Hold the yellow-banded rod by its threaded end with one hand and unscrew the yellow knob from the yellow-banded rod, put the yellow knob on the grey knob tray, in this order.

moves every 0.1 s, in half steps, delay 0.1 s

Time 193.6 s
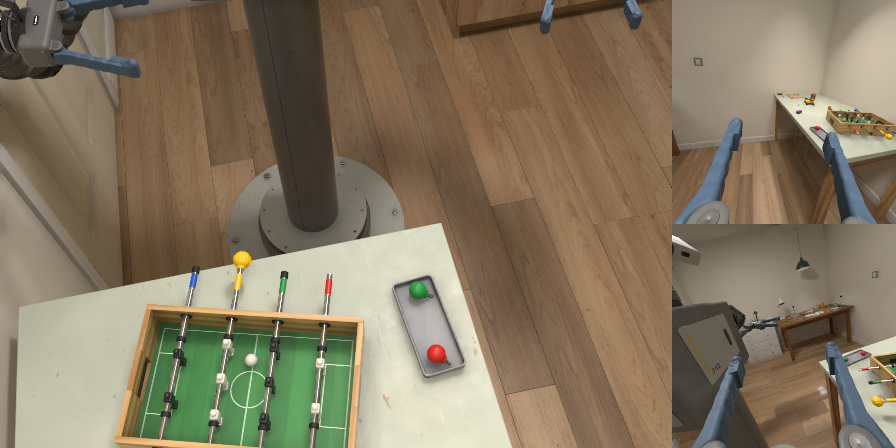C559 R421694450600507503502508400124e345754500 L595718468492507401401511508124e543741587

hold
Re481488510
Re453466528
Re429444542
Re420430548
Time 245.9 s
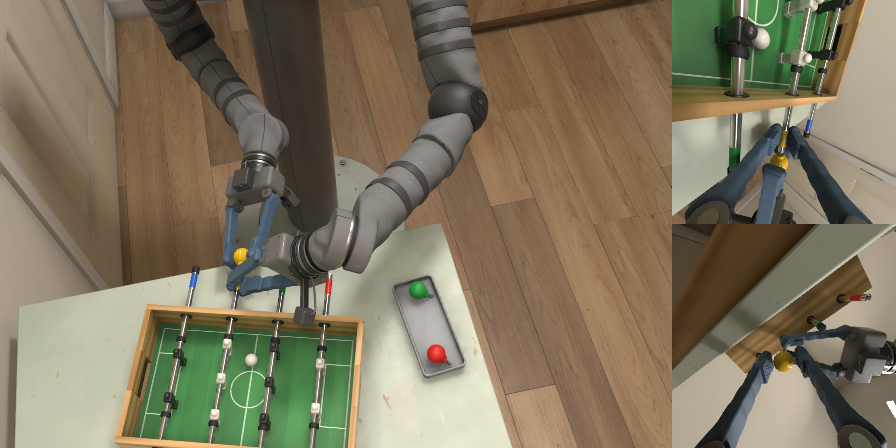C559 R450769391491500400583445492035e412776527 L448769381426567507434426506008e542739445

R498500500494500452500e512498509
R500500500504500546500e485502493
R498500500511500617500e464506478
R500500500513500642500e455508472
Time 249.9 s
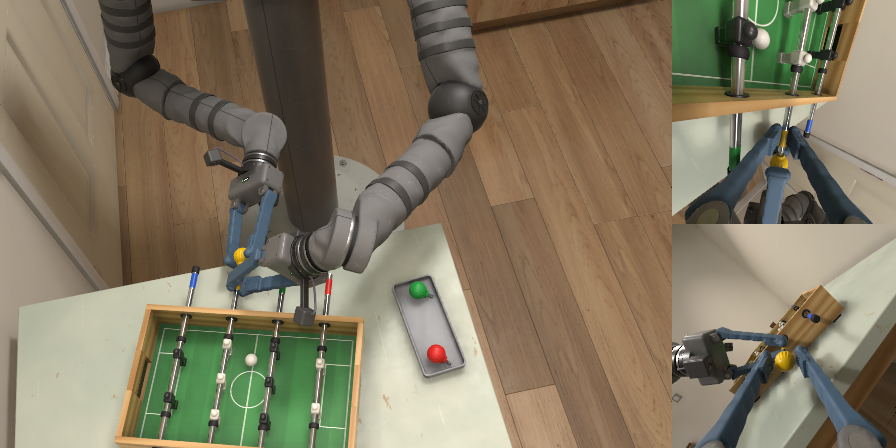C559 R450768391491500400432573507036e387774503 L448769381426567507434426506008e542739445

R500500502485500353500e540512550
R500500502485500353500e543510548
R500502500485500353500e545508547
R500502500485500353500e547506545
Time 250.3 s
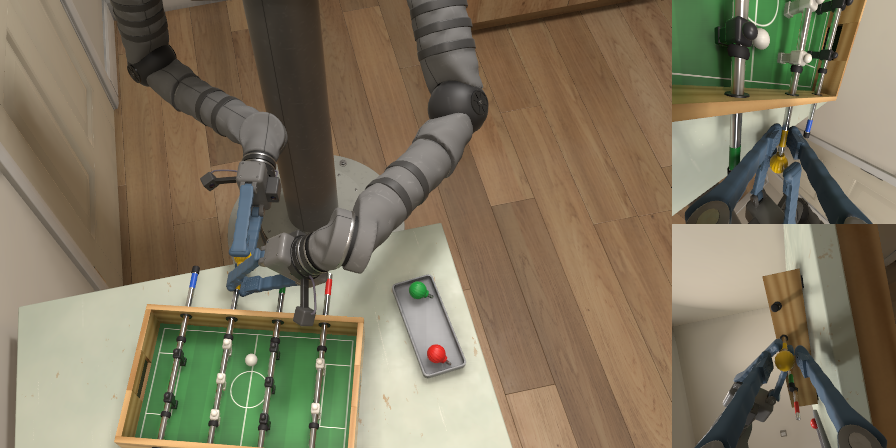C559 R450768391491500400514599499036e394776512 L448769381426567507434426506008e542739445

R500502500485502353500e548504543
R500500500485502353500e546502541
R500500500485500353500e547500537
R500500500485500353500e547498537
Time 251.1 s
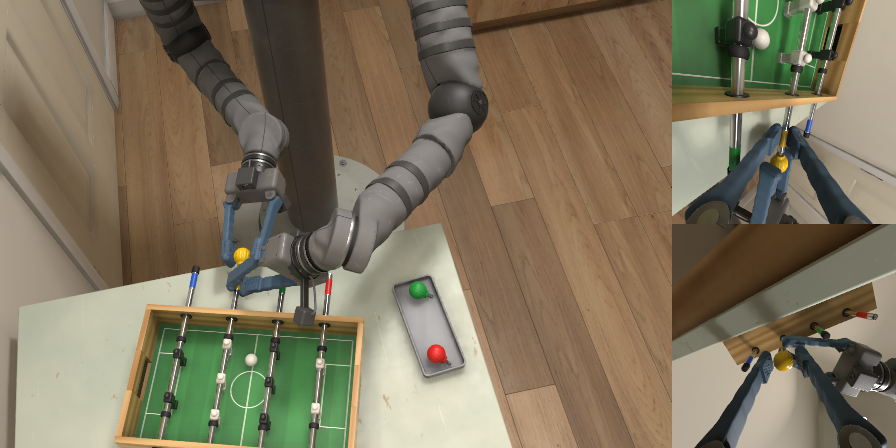C559 R450768391491500400593464492036e411776526 L448769381426567507434426506008e542739445

R500500500486500368464e538492523
R500500500494500452500e514498509
R500500500504500546500e485502493
R498500500511500617500e464506480
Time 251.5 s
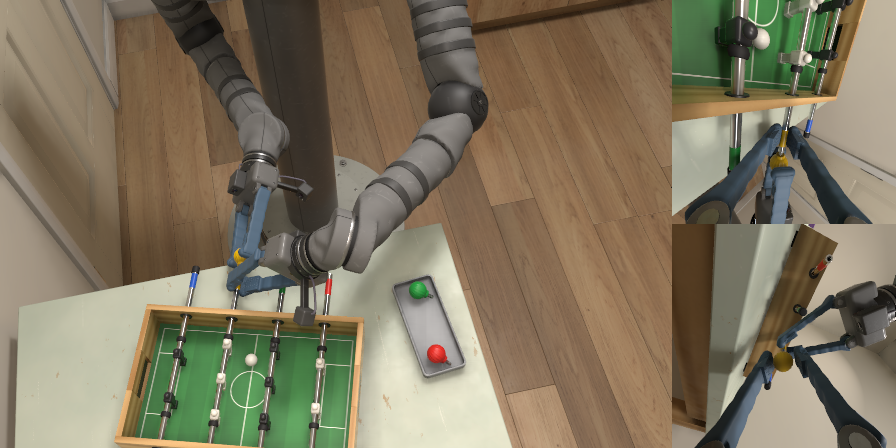C559 R450769391491500400558418495028e417775530 L448769381426567507434426506008e542739445

R500500500513500642500e455508472
R500500500514500649500e454506469
R500500500514500649500e452506467
R500498500514500649500e452504465
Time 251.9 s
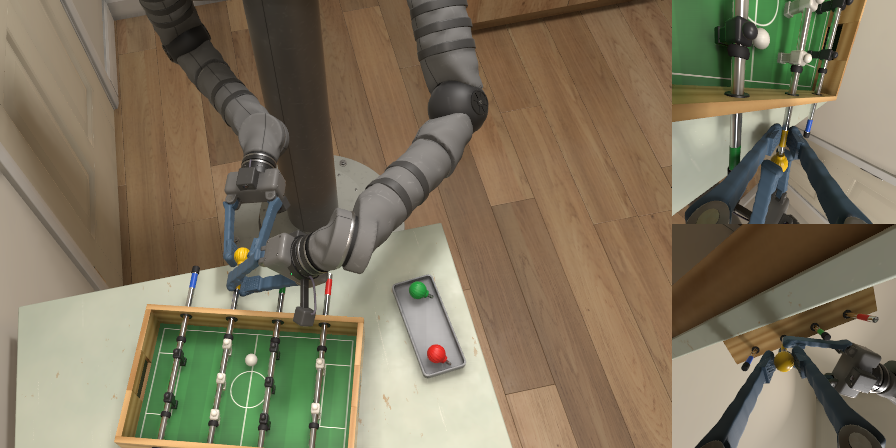C559 R450769391491500400599489491026e410776526 L448769381426567507434426506008e542739445

R500498500515500647500e453502463
R500498500515500647500e453500461
R500500498515500647500e452498459
R500500498515500647500e452496457
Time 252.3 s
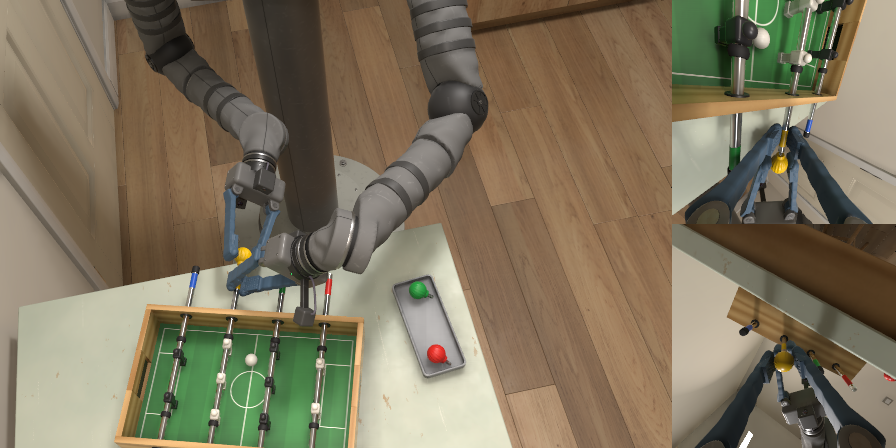C559 R450769391491500400571571494026e402777520 L448769381426567507434425506008e542739445

R500500498515500647500e453494455
R500498500515498647500e453492453
R502498500514498649500e454490451
R502500500514498649500e456488449
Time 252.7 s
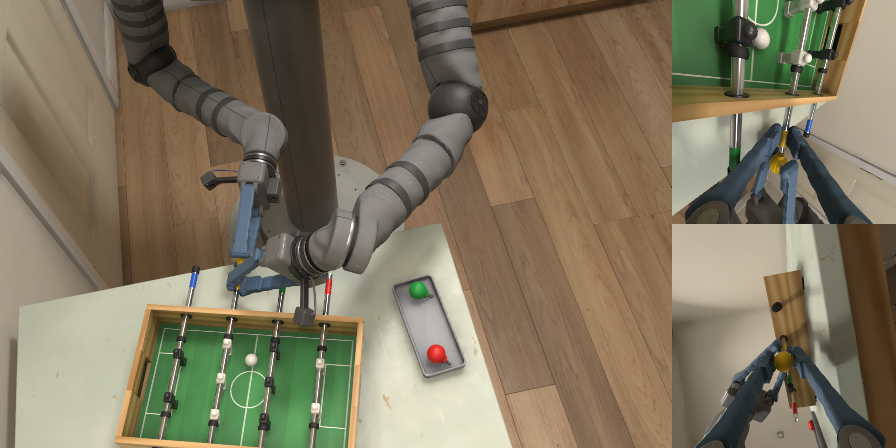C559 R450769391491501400489599502026e394776512 L448769381426567507434425506008e542739445

R502500500512500648500e460486448
R500500500515500647500e460484448
R500500500515500647500
R500500498515500647500
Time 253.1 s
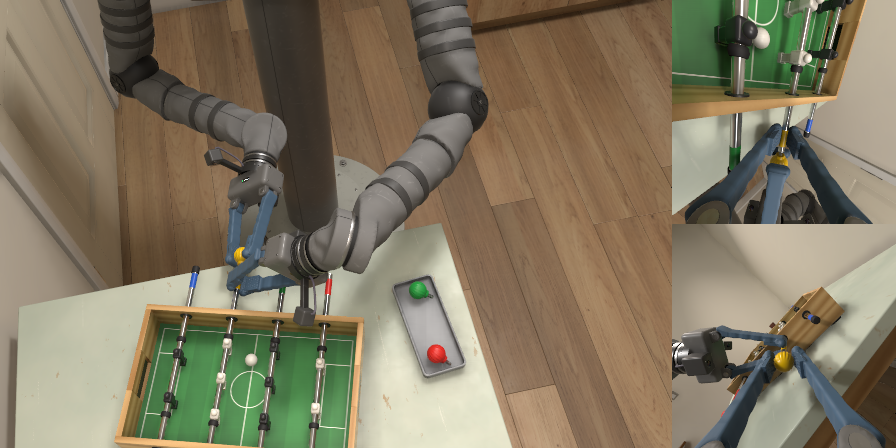C559 R450769391491500400416553508026e387774503 L448769381426567507434425506008e542739445

R500500498515500647500
R500500498515498647500
R500500500515498647500e468472440
R500500500515500647500e471468436
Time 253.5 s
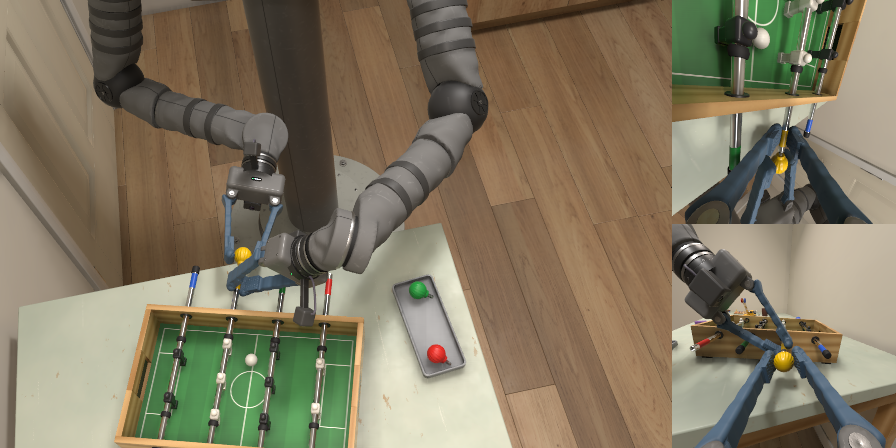C559 R450769391491500400406467509026e381770494 L448769381426567507434426506008e542739445

R500500500514500640500
R500500498509500598500
hold
R500500500501500515500
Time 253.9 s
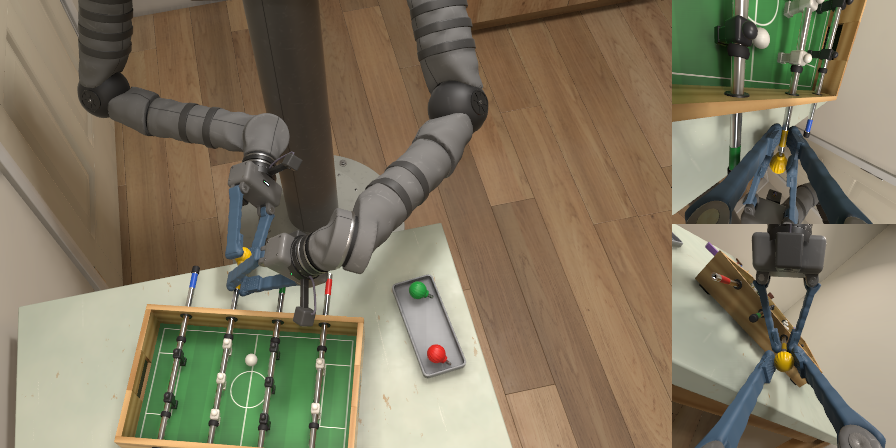C559 R450769391491500400453412505026e377765484 L448769381426567507434425506008e542739445

hold
hold
R500500500495500450510
R500500500492500400500
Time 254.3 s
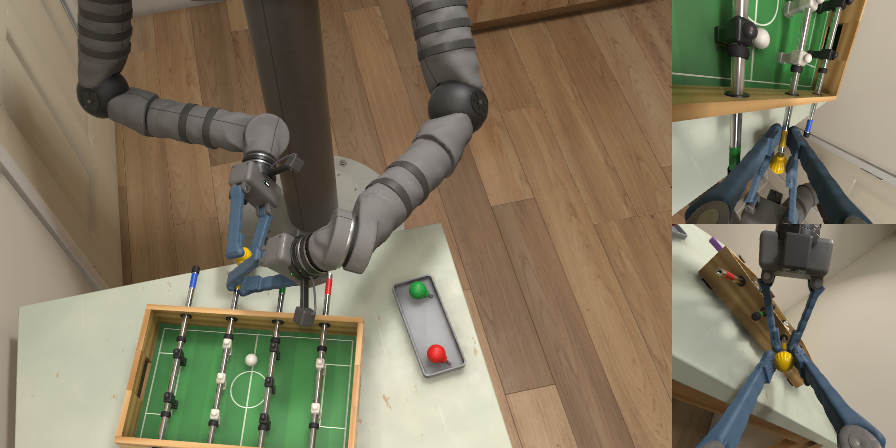C559 R450769391491500400455411504026e377765483 L448769381426567507434425506008e542739445

R500500500488500362500
R500500500485500355500
R500500500485500353500e527526555
R502500502485500353500e529522554
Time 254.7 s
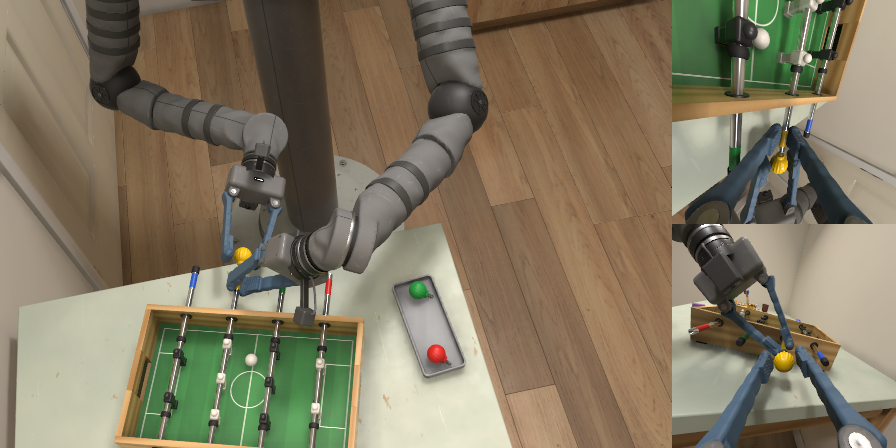C559 R450769391491500400405470509036e380769491 L448769381426567507434426506008e542739445

R500500502485500353500e530520552
R500500502485500353500e535520555
R500500500485500353500e537518553
R500500500485500353500e540516552
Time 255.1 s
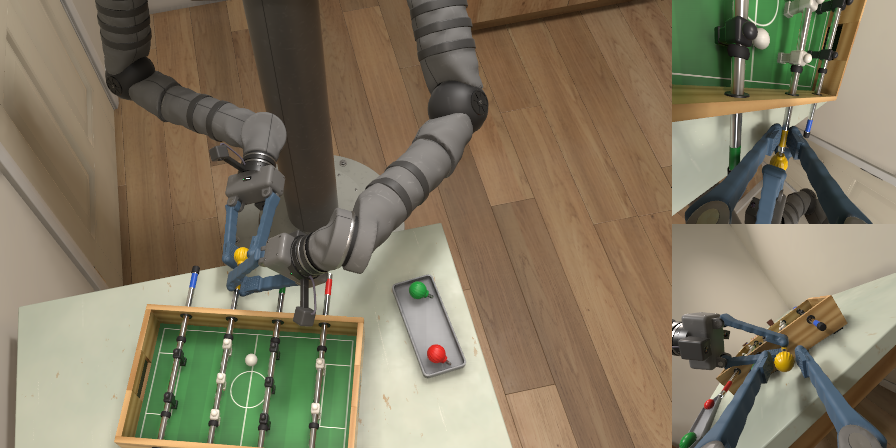C559 R450768391491500400417555508036e385773501 L448769381426567507434426506008e542739445

R500500500485502353500e542514550
R500500500485502353500e544512551
R500500500485502353500e544510549
R500500500485500353500e545508547
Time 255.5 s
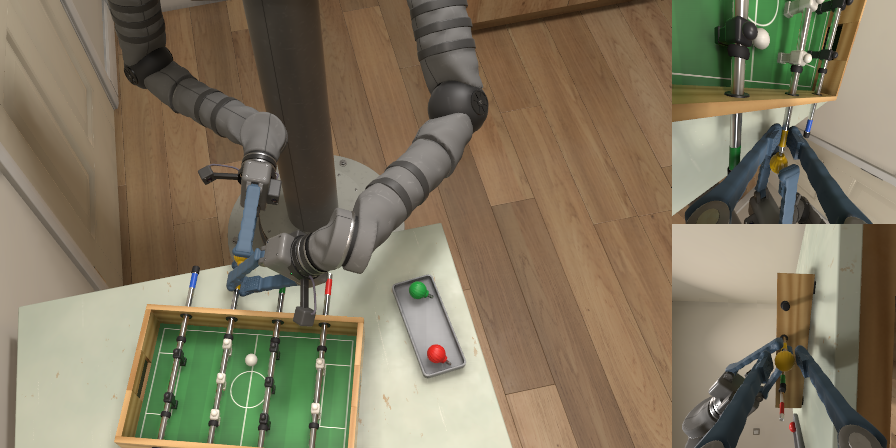C559 R450768391491500400492600501036e393776510 L448769381426567507434426506008e542739445

R500500502485500353500e543506544
R500500502485500353500e546504543
R500500502485500353500e546502541
R500500500485500353500e549500539
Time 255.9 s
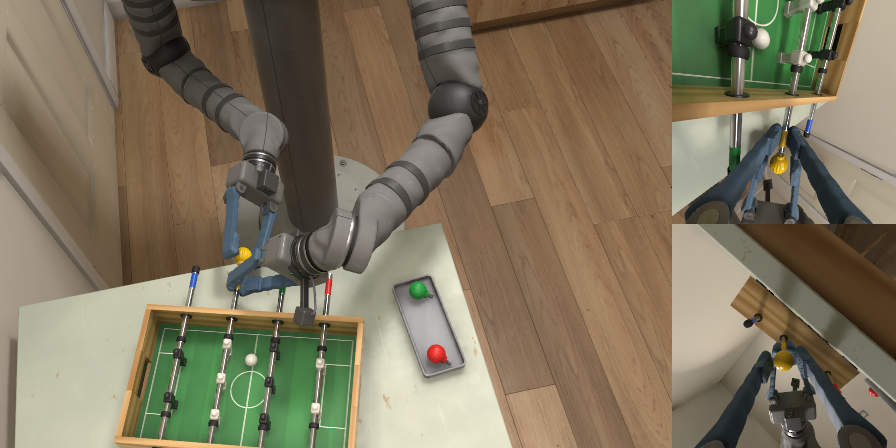C559 R450768391491500400572569494036e400777518 L448769381426567507434426506008e542739445

R500500500485500353500e548498535
R500502500485500353500e548496533
R498502500485502353500e546494531
R500500500485502353500e547494529
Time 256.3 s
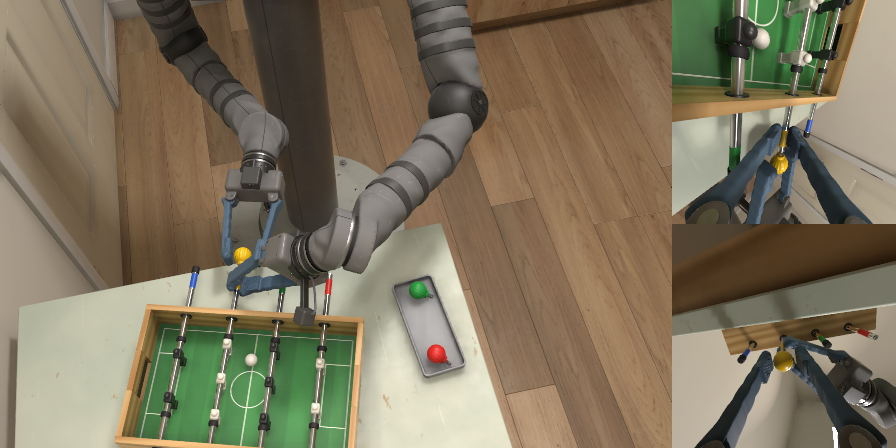C559 R450768391491500400599486491036e409777525 L448769381426567507434426506008e542739445

R500500500486500351500
R500500500486500368464
R498500500494500452500
R500500500504500548500e484504490
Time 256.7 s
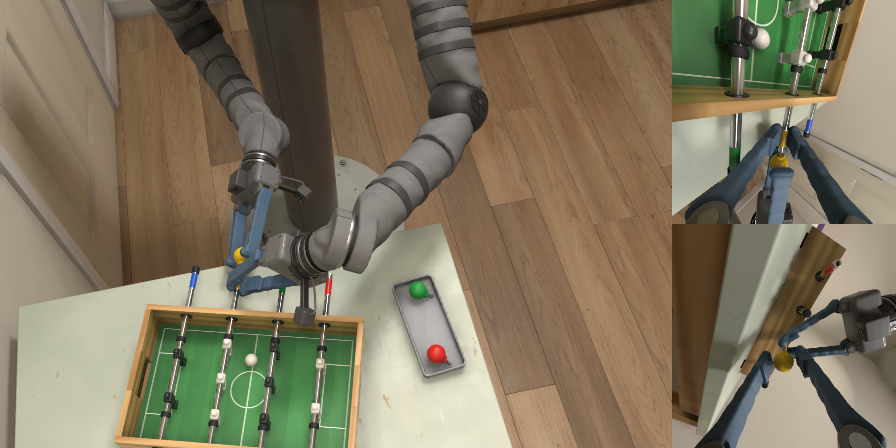C559 R450768391491500400555417495036e417775530 L448769381426567507434426506008e542739445

R500500500511500617500e460508479
R500500500514500640500e453508471
R500500500515500647500e455506472
R500500500515500647500e454506469
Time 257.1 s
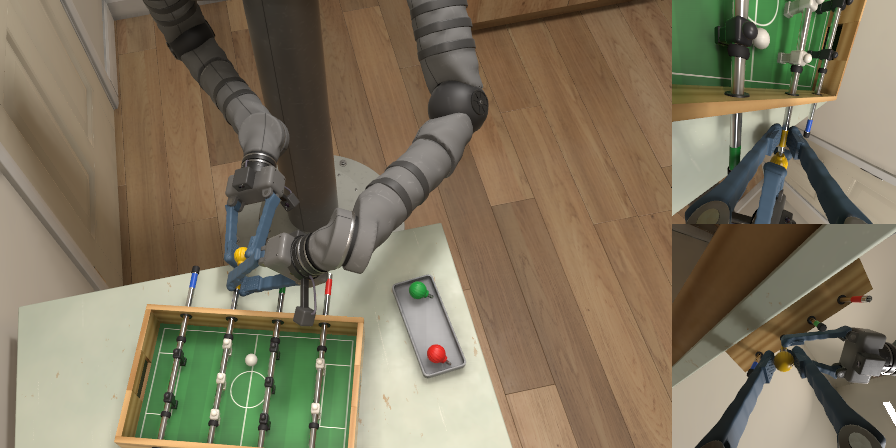C559 R450769391491500400594467491026e412776527 L448769381426567507434425506008e542739445

R500500500514500649500e452504467
R500500500515500647500e453502463
R500500500515500647500e453500461
R500500500515500647500e452498459
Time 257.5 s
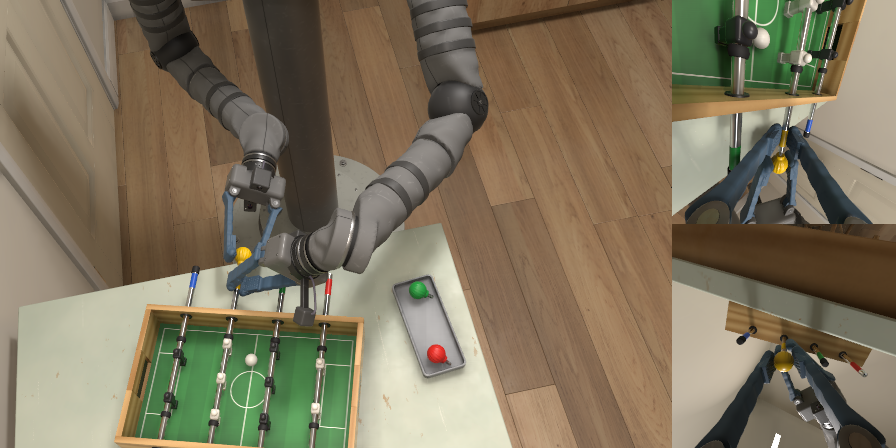C559 R450769391491500400584553492026e404777522 L448769381426567507434425506008e542739445

R500500500514500649500e452496457
R500500500516500649500e455494455
R500500500516500647500e455492453
R500500498515500647500
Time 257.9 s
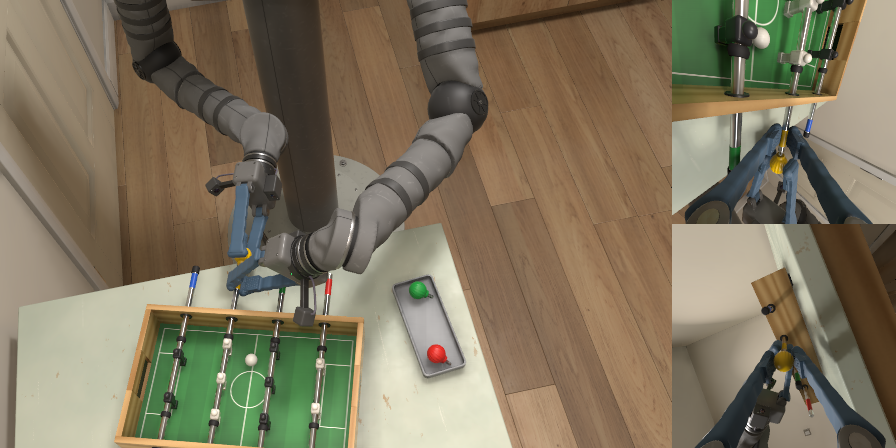C559 R450769391491500400511599499026e396777514 L448769381426567508434425506008e542739445

R500500498515500647500
R500500500516500647500
R500500500516500647500e462484449
R500500500516500647500e463482445
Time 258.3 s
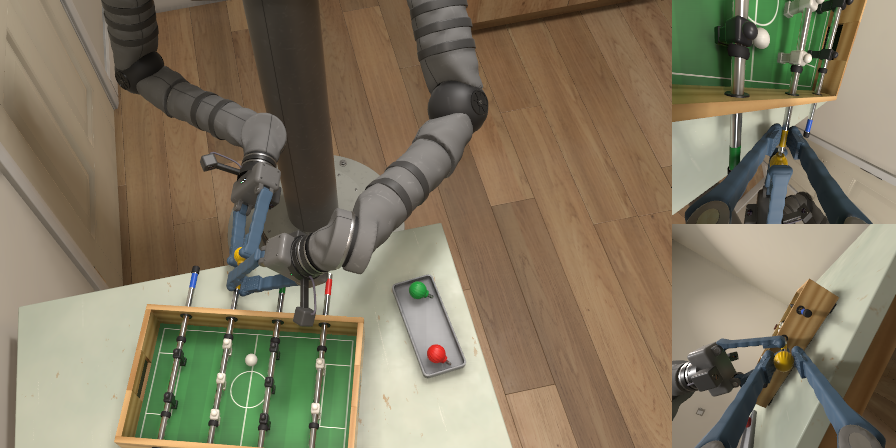C559 R450769391491499400429571506026e389775506 L448769381426567507434425506008e542739445

R500500498515500647500e466480441
R500498498515502647500e469478444
R500498498515502647500e474476443
R500498498515500647500
